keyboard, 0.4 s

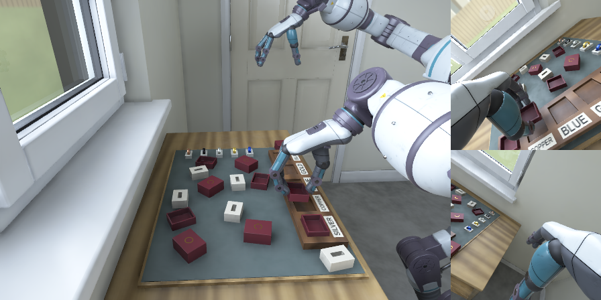R 200 187 1142, 0 100 0, -100 0 -5, 119, tips 21 -14 152, 30 130 154, 6 130 155. L 162 373 572, -7 100 -5, 100 7 -1, 39, tips 21 -28 153, 33 -87 155, 9 -88 154. Base. Camera 452, -1 44 90, 100 1 0

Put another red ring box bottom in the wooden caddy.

L> d12 f7 s4 q2 j1 x15
